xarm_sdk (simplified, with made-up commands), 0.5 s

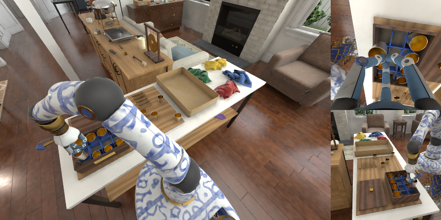R 444 318 160, -9 3 -100, 91 -41 -9, 0, tips 0 -9 146, 5 3 145, -6 4 145. Base. Camera 4 109 755, 53 -35 -77, -55 -83 0
arm.set_servo_cartesian([443.5, 317.6, 159.6, -174.6, 0.3, 65.9])
arm.set_gripper_position(0)
arm.move_thumb(0.0, -9.0, 145.7)
arm.move_index(5.4, 3.5, 145.0)
arm.move_middle(-5.9, 3.8, 145.3)
base.move(0.0, 0.0, 0.0)

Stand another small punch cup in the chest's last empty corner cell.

arm.set_servo_cartesian([444.6, 337.5, 149.6, -174.0, 0.0, 65.9])
arm.set_gripper_position(72)
arm.move_thumb(0.0, 9.3, 134.4)
arm.move_index(-13.1, -8.8, 130.6)
arm.move_middle(14.2, -9.9, 129.3)
base.move(0.0, 0.2, 0.0)
